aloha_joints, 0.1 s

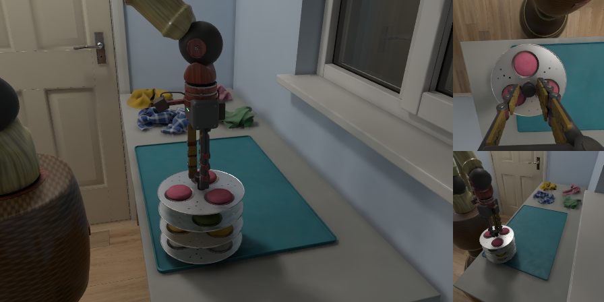R joints 36 -6 38 99 0 49 -24, 415 -279 198, 0 0 -100, 21 98 0, 40. Torso joints 174. Base. Camera 94 -964 617, 44 79 -43, 88 -48 3
[0.631, -0.100, 0.661, 1.720, 0.004, 0.857, -0.425, 0.30, 0.174, 0.000, 0.000, 0.000]

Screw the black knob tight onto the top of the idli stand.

[0.632, -0.099, 0.659, 1.721, 0.005, 0.855, -0.914, 0.30, 0.174, 0.000, 0.000, 0.000]
